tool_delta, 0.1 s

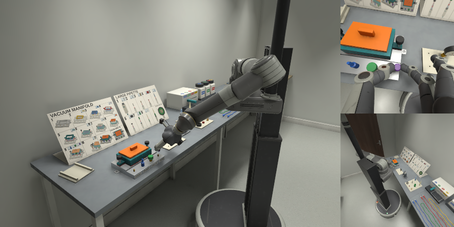R -68 590 1097, -55 74 39, 54 -4 84, 12, tips 0 -18 174, 30 95 176, 0 17 178, -30 95 176. Base. Camera 1467, 0 34 94, 100 1 0

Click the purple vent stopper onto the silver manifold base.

R494486502503500497488t500532483m500449466r500500500 B500500500
